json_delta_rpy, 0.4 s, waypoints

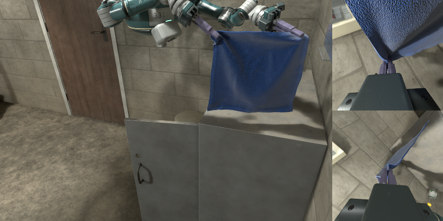R 501 58 1241, 61 53 -59, -78 30 -54, 3. L 651 273 1238, 95 15 -28, -31 23 -92, 3. Camera 1237 -397 1435, -82 29 -49, 36 93 -7

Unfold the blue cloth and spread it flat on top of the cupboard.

{"right": {"position": {"x": -0.4, "y": 0.6, "z": -0.1}, "rotation": {"roll": 0.1, "pitch": 0.0, "yaw": 0.0}, "grip": 0.00}, "left": {"position": {"x": 0.0, "y": 0.1, "z": 0.0}, "rotation": {"roll": 0.1, "pitch": -0.1, "yaw": 0.0}, "grip": 0.00}}
